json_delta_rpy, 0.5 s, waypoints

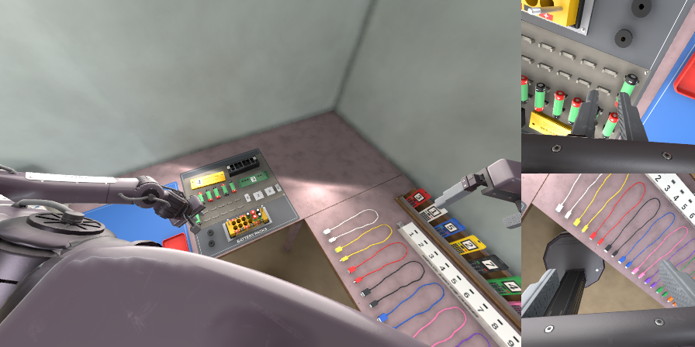R 418 -324 1256, 0 0 -100, 0 -100 0, 110. L 315 354 913, 26 0 -97, -82 54 -22, 21. Base. Head 20 54. Camera 122 26 1609, 54 20 -81, 34 -94 0

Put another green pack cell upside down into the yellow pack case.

{"right": {"position": {"x": 0.1, "y": 0.0, "z": -0.1}}, "left": {"position": {"x": -11.5, "y": 22.1, "z": -54.6}, "rotation": {"roll": 13.0, "pitch": 6.6, "yaw": -11.1}}, "base": {"forward": 0.1, "left": -0.1, "turn_left": 0.0}}
